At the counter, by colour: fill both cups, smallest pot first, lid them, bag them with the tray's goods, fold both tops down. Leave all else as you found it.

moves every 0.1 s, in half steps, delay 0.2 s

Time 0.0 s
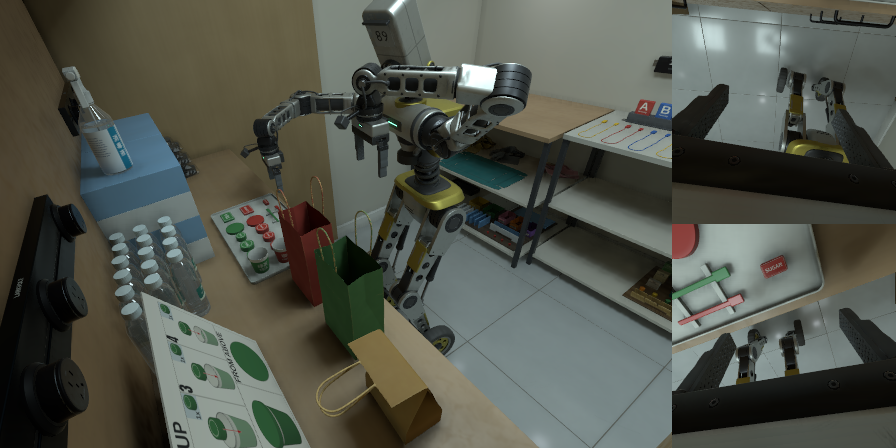C534 R430649535500600500460500592110e456595602 L514600456500600500460500592110e581551431

hold
R500494500 L500494500
R500480500e500482500 L500480500e500482500
R500466500e500466500 L500466500e500464500
R500464500e500460500 L500464500e500460498
R500476500e500472500 L500476500e500472498
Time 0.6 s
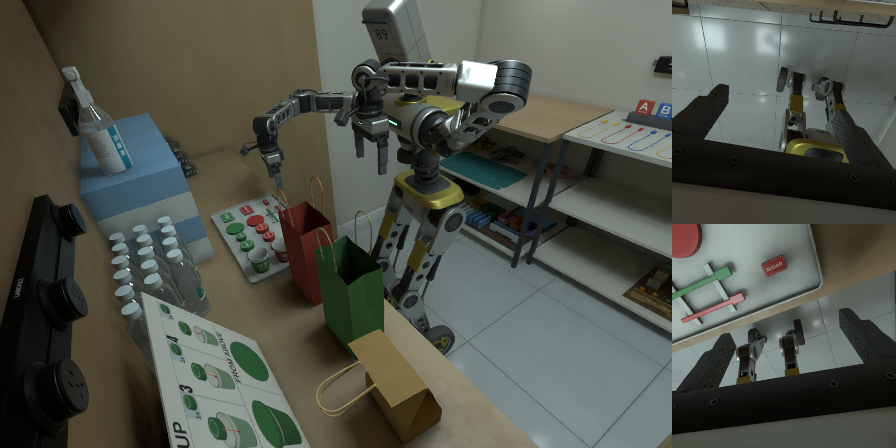C534 R430645535500600500460500592110e456591602 L514596456500600500460500592110e581547431

R500490500
hold
L500500500
hold
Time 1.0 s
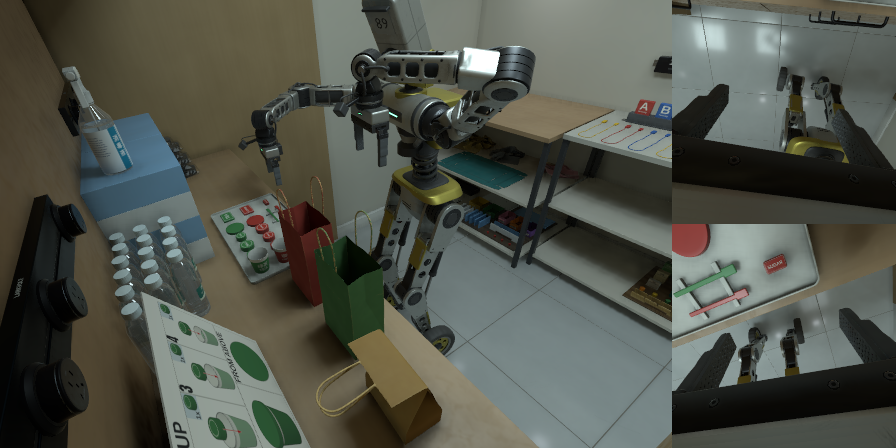C534 R430642535500600500460500592110e456588602 L514593456500600500460500592110e581543431

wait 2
L498500500500500502500
L494500497499502504500
L487500494499504508500
L481500491498504512500e508500501
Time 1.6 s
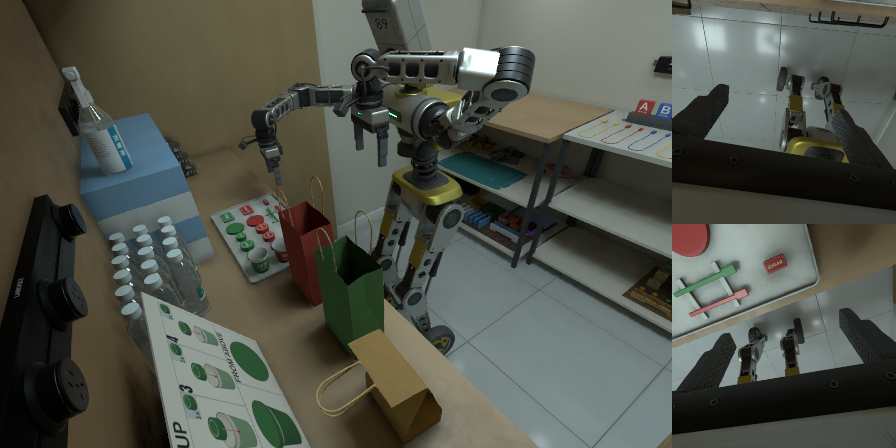C534 R430642535500600500460500592110e456588602 L513593456499600500460500592110e581544430

L476500488497506516500e512498504
L470500483497508520500e512500502
L465498480496510524500e514504498
L460496475493512527500e516504499
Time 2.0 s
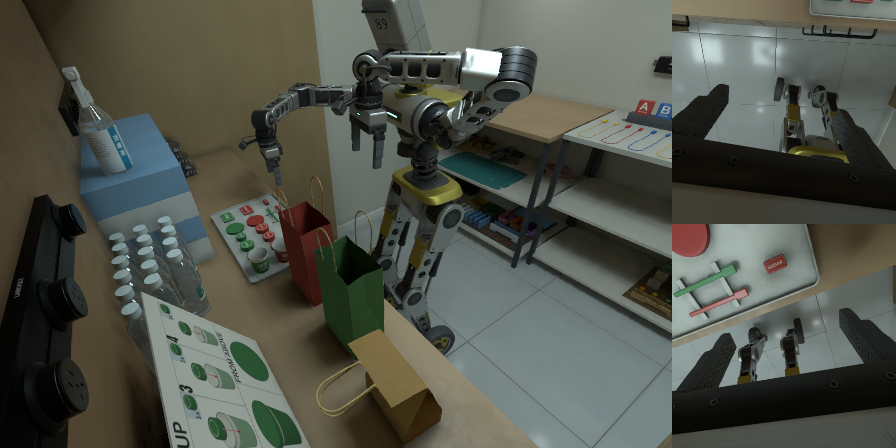C534 R430642535500600500460500592110e456588602 L509593454490599499464498593110e583544431

L456492472491514529500e516504501
L450486469488516533500e518506499
L449480467486518536500e520506499
L447474463483522540500e524506500
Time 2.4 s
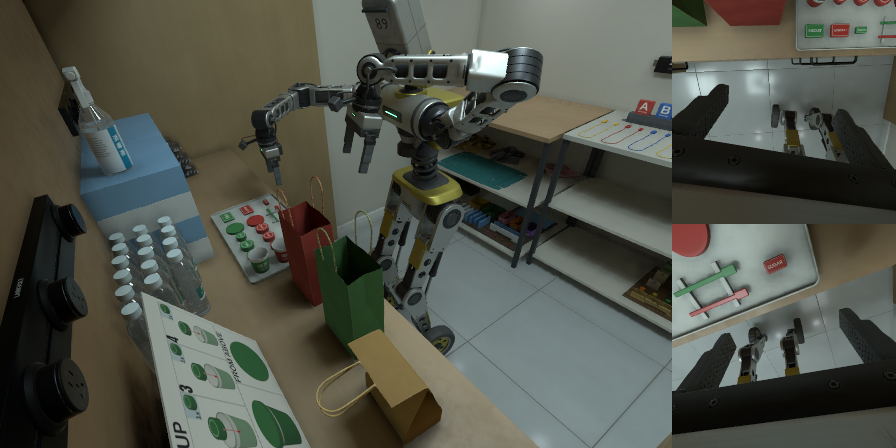C534 R430642535500600500460500592110e456588602 L500591448470595495474496596110e586545431

L447468463479524541500e524508500
L448462461475526542500e524510500
L449454463468526543500e526510500
L453446464464528547500e527514498
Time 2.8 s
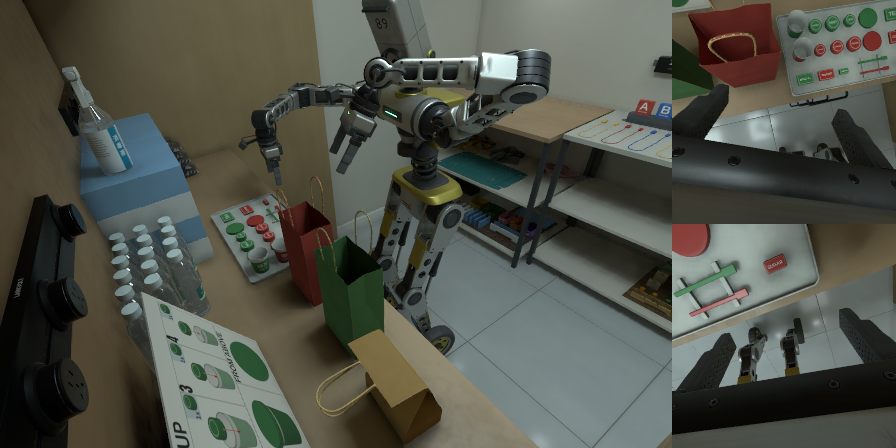C534 R430642535500600500460500592110e456588602 L489585440443581490490505599110e591546431

L459440469462532546500e529516499
L466434474456532547500e529516499
L473428481451532549500e529518499
L483424491447534548500e529520499
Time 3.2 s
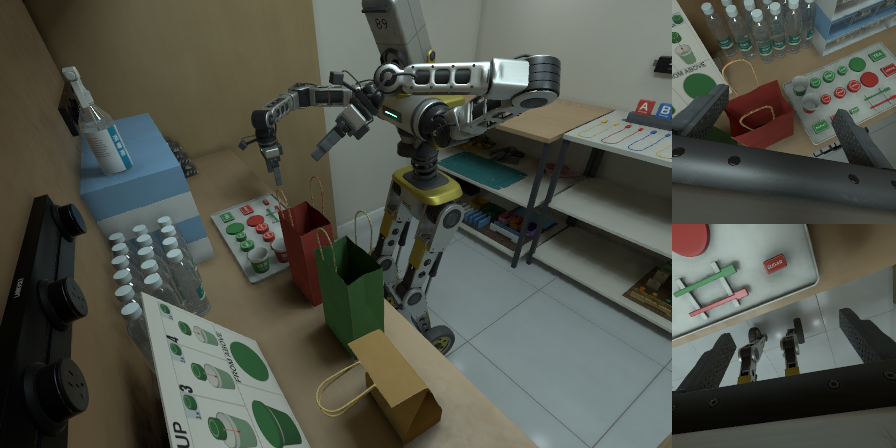C534 R430642535500600500460500592110e456588602 L478572432414550488508536593110e597549430

L492424499441534549500e529520499
L505424509434532552500e529522499
L517426519429532551500e531526499
L532430530420532551500e531532497
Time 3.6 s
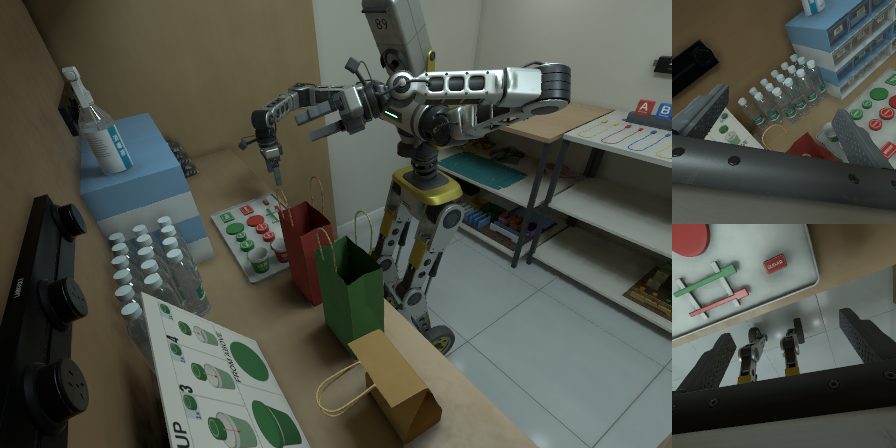C534 R430641535500600500460500592110e456588602 L476558431402518495509570571110e603554430

L546440538414532554500e531536497
L558458550406530553500e531542495
L564480555404526551500e529544495
L564500555407522549500
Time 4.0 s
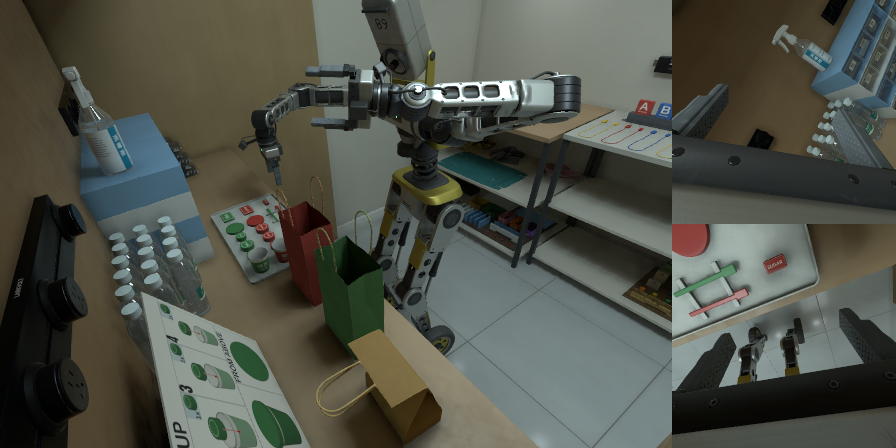C534 R430642535500600500460500592110e456588602 L484544438403484519487598517110e610561430

L560522555409520544500e521542497
L556540552410520540500e517540497
L554558552411522536500e513542494
L551572547413524534500e509538493
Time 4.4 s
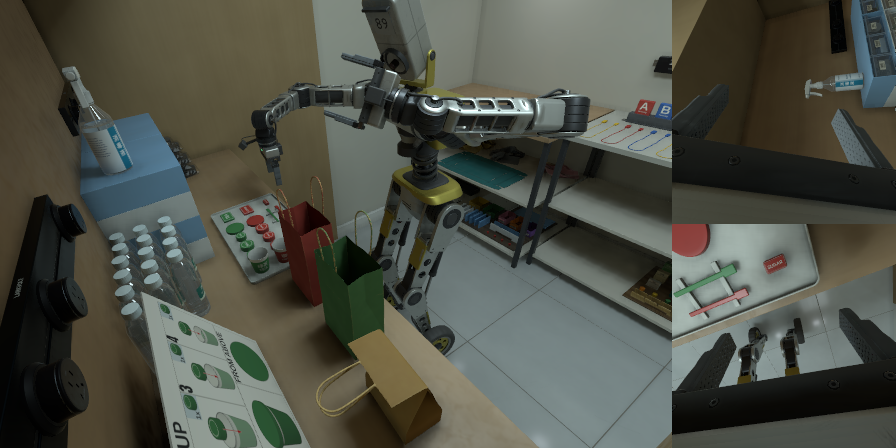C534 R430642535500600500460500592110e456588602 L497546450416477549454578458110e615570429

L548586543415526532500e505538493
L545596534416528528500e501536492
L544604528418530527500e497536491
L540608517421532523500e494538489
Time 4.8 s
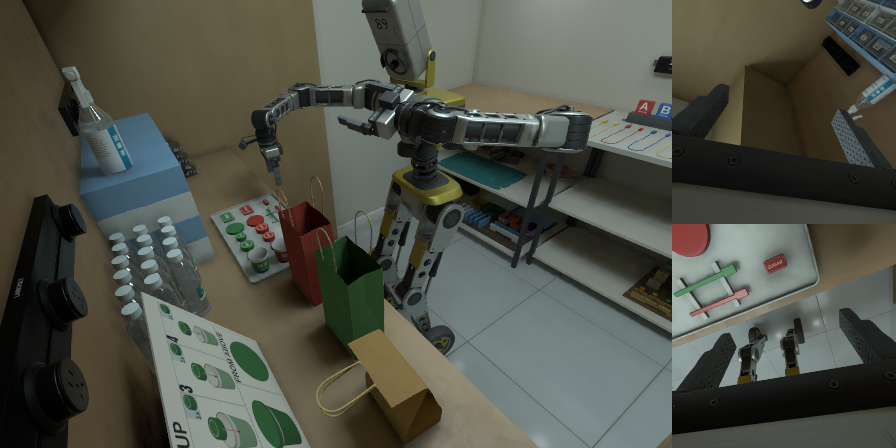C534 R430642535500600500460500592110e456588602 L508562460431497572430527434110e616578428

L537610506424534520500e490534488
L536610494426534516500e488526490
L535608484429536512500e489522490
L533602473432536509500e484524487
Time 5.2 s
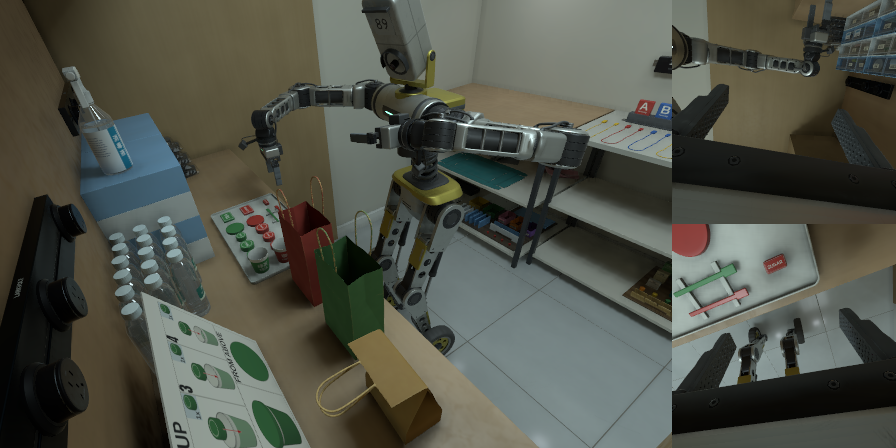C534 R430642535500600500460500592110e456588602 L517588462449536578414475456110e615585426

L531594463434536505500e482520487
L528586456439534502500e484516487
L527576450443532499500e484512487
L525566447446532497500e484510487
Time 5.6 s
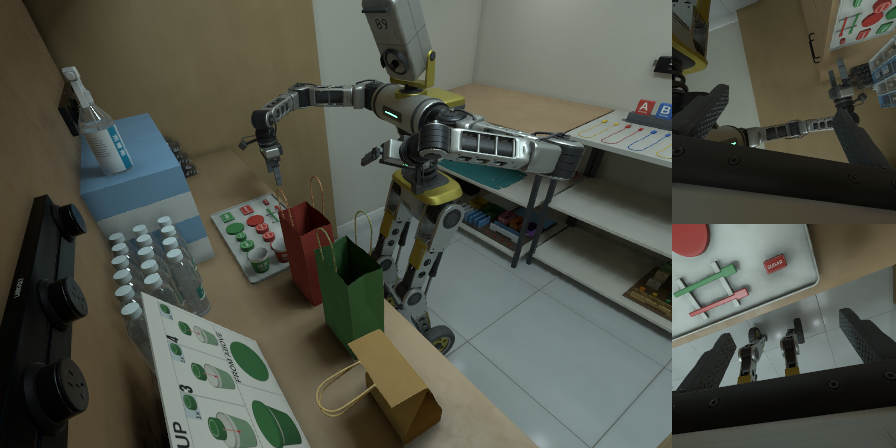C534 R430642535500600500460500592110e456588602 L523606456464565567409459492110e612589424

Re498500500 L524554443448530493500e483510491
L522544443453526492500e485508491
Re498502500 L520536442459524493500e485506493
Re498502500 L519530446463522492500e487506494
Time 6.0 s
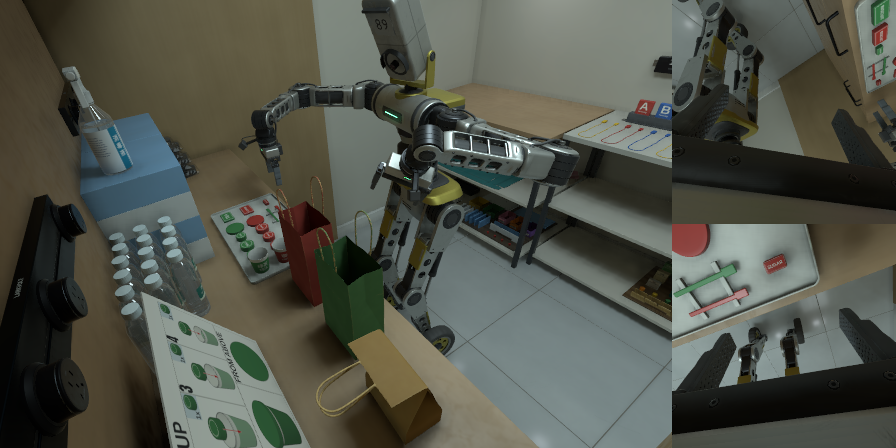C534 R430641535500600500460500592110e456588602 L529619445480588543410466528110e609591422

L517520450465518490500e487502496
Re498500500 L514514454467516490500e487502494
L513510458473514491500
L512506464477512492500
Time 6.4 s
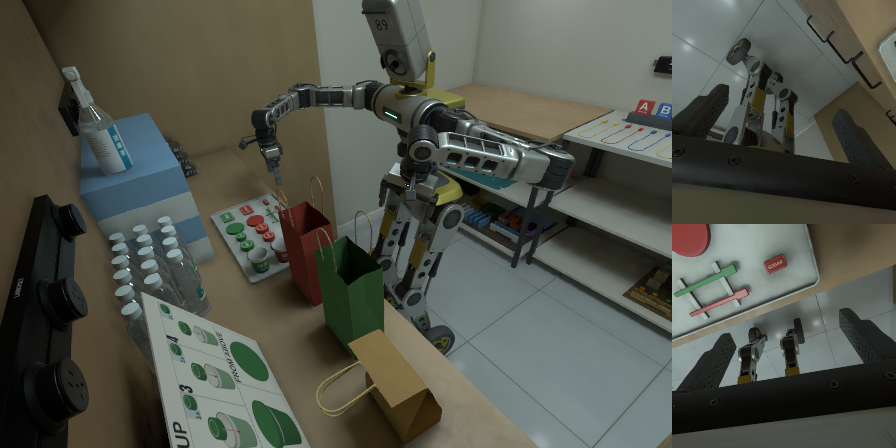C534 R430641535500600500460500592110e456588602 L533625434491598520415482549110e607592421

L509504469481510493500
L508502477485508493500
L505500483489504494500
L504500488492502497500
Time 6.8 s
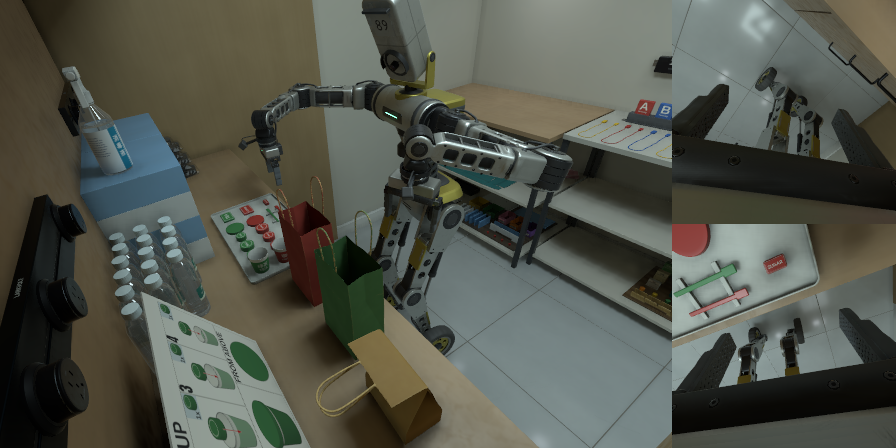C534 R430642535500600500460500592110e456588602 L535626426498600505419495558110e605592420

L501500494496502499500
hold
hold
L500500500
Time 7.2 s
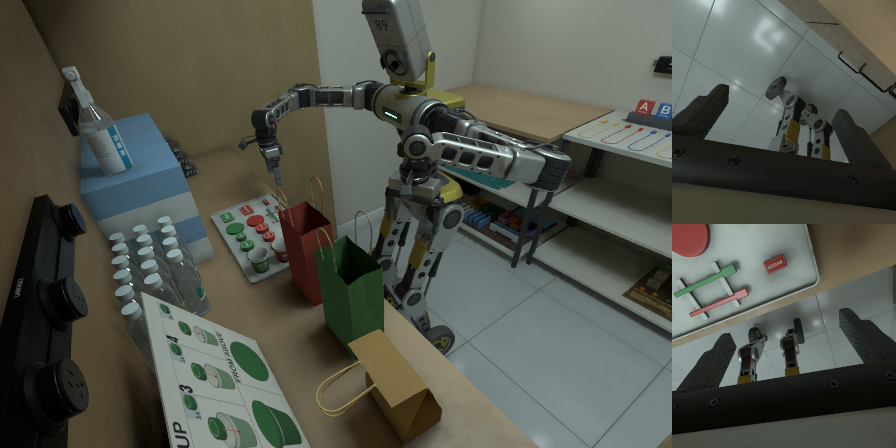C534 R430641535500600500460500592110e456588602 L536626424500600500420500560110e605592420

R502494500
R512478498498502500500
R527456496496506499500e506470515
R545434499494508499500e509456522
R564416505492510499500e515444533
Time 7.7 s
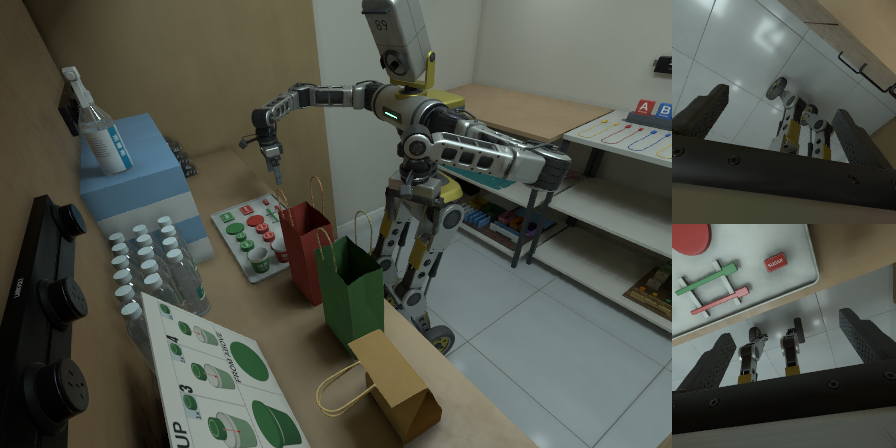C534 R432638535500600499461501592110e456586604 L536626424500600500420500560110e605592420

R581408514494512499500e520440538
R595408524496514497500e527436543
R606416534500514498500e533436544
R608428545503514496500e537442545
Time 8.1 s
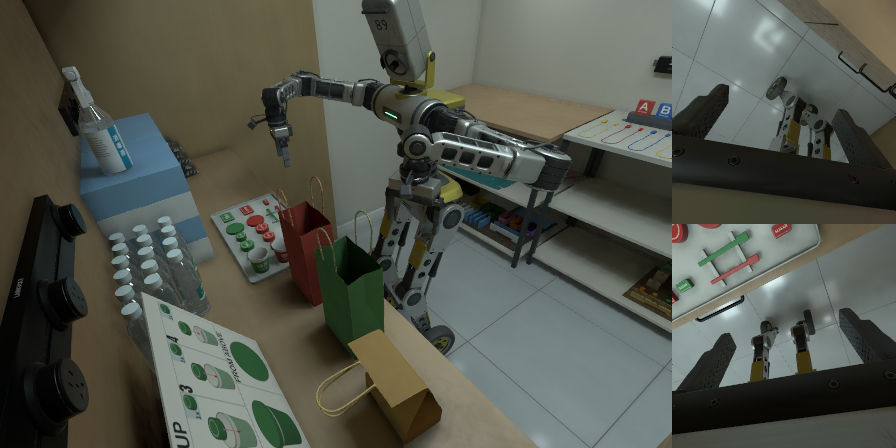C534 R446621536500600494469505595110e461573611 L536626424500600500420500560110e605592420

R603444552505514497500e539450547
R593462552507514497500e536460541
R577476547508512499500e531470532
R558486538506510499500e525480522
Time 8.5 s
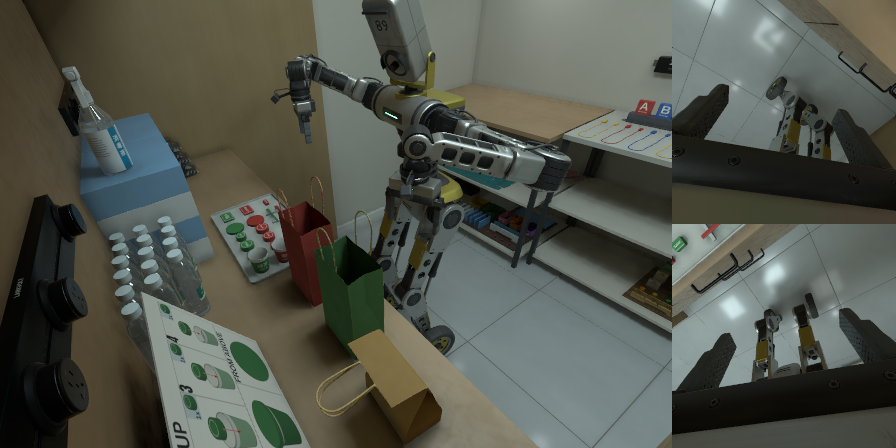C534 R468607546500600496479504598110e469562621 L536626424500600500420500560110e605592420

R534492524504506499500
R514498511
hold
hold
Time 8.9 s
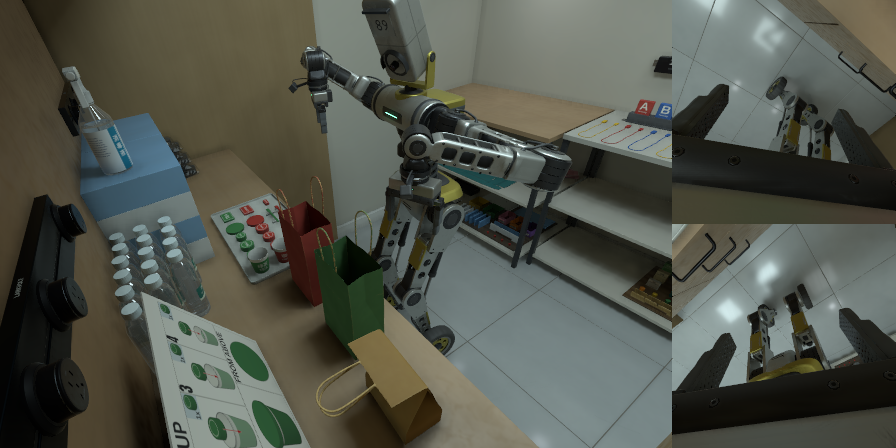C534 R479604553500600500485500599110e472559625 L536626424500600500420500560110e605592420

hold
hold
R500500500 B500500503
B500500509
B500500517
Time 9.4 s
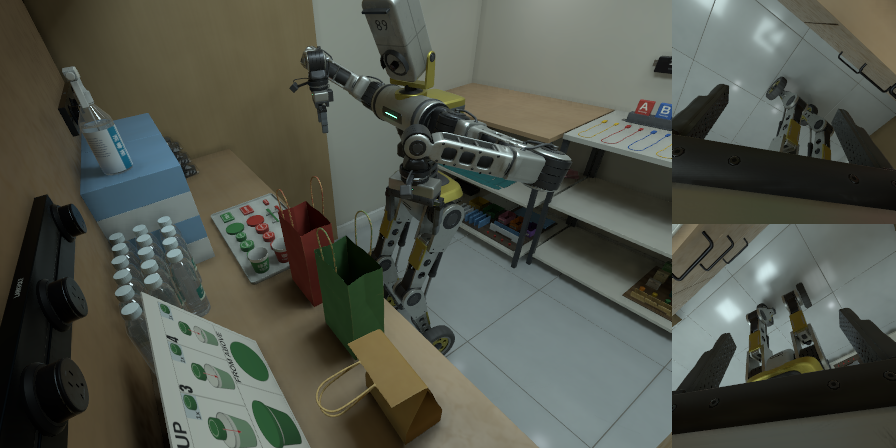C534 R479604553500600500485500599110e472560624 L536626424500600500420500559110e605592420

B500500525
L502500500 B500500533
R500500498 B500500541
B500500547
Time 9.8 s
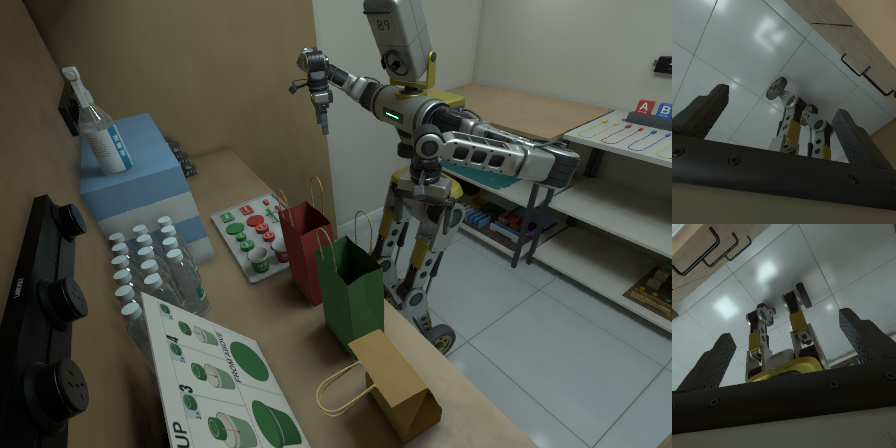C534 R478604547500600500478500597110e466560618 L545626422500600500416500554110e614592423

L502500498 B500500553
B500500560
B500500566
B500500570
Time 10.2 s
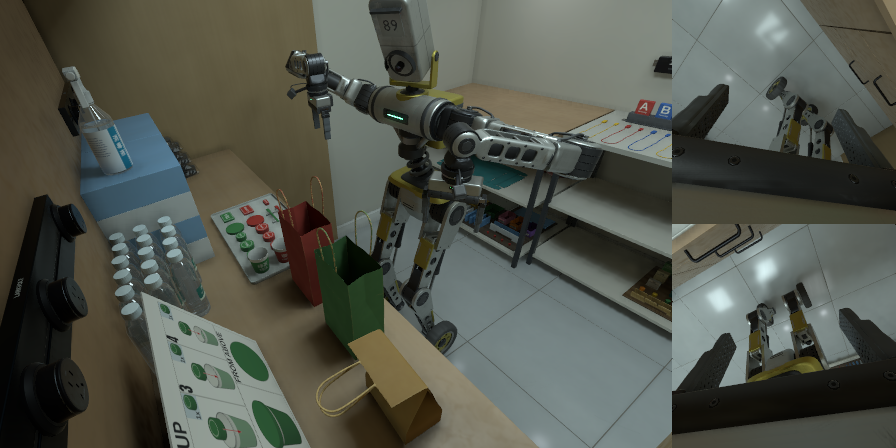C534 R479604534500600500463500593110e456559601 L564626421500600500408500540110e632592433

B500500574
B500500578
B500500581
R500500498 B500500582
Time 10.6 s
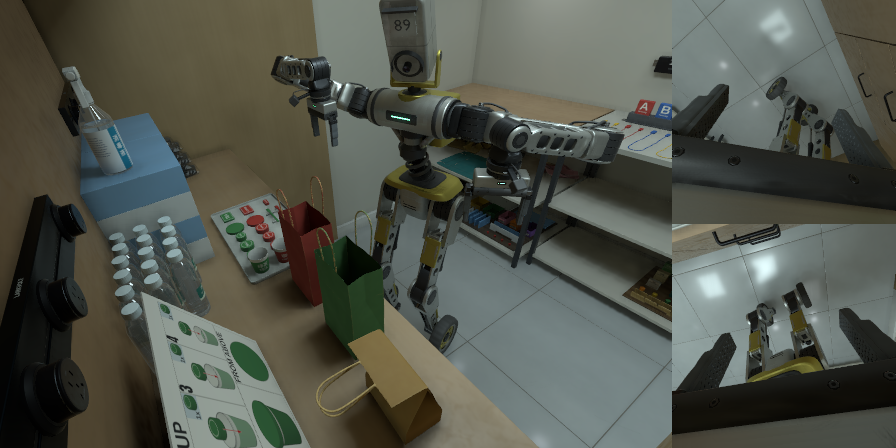C534 R483604516500600500443500583110e446559577 L591626424500600500402500519110e655592451

B500500584
B500500585
B500500585
B500500584
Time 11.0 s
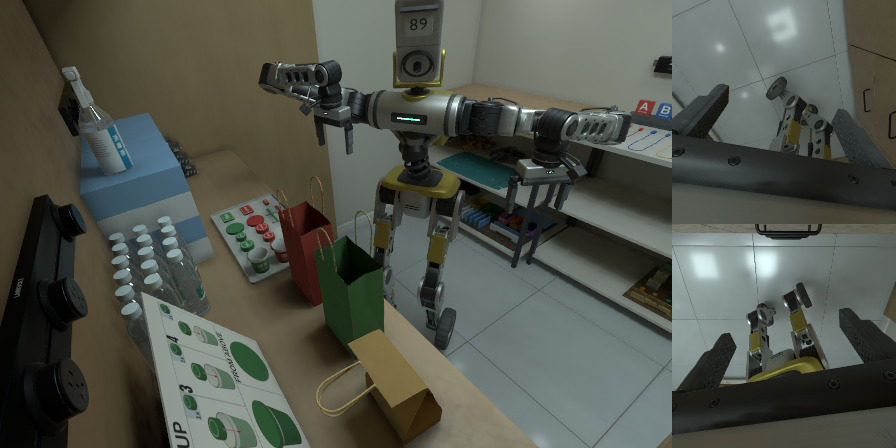C534 R493604496500600500425500566110e441559546 L620626435500600500400500494110e675592477

B500500582
B500500580
B500500577
B500500573
